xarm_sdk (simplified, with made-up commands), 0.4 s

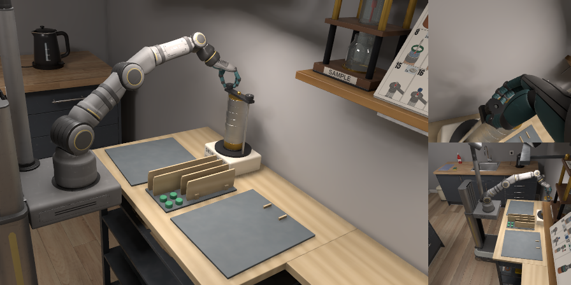R 697 55 1171, 27 3 -96, 67 -72 17, 25, tips 11 18 105, 21 56 106, 5 56 105. Base. Camera -255 -1155 1663, 54 72 -44, 82 -56 8
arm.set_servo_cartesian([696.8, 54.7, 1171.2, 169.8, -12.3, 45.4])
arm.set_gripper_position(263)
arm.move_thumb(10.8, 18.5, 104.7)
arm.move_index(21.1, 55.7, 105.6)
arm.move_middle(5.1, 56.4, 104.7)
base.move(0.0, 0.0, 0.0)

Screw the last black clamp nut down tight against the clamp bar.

arm.set_servo_cartesian([696.3, 55.2, 1172.7, 169.8, -12.6, 43.8])
arm.set_gripper_position(106)
arm.move_thumb(15.4, 34.2, 101.0)
arm.move_index(19.4, 47.1, 103.2)
arm.move_middle(5.0, 52.0, 103.4)
base.move(0.1, 0.0, 0.0)
